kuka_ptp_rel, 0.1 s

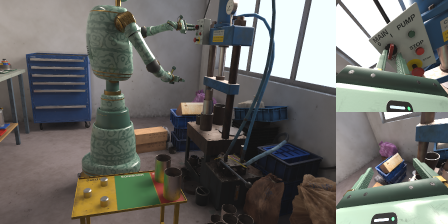R joints 36 13 -66 70 -59 -16 -75, 560 41 867, 77 60 -22, 61 -79 0, 110. L joints 89 25 -76 90 21 -66 -133, 704 84 1305, 99 -13 0, -9 -67 -73, 26. Torso joints 391. Base. Camera -289 -1721 1141, 39 88 -28, 92 -39 5

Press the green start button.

R: PTP_REL {A1 0.01, A2 0.03, A3 -0.06, A4 0.09, A5 0.14, A6 -0.09, A7 -0.08}
L: PTP_REL {A1 -1.31, A2 0.24, A3 -0.40, A4 0.27, A5 -1.81, A6 0.32, A7 1.01}
L: GRIP(0.2)
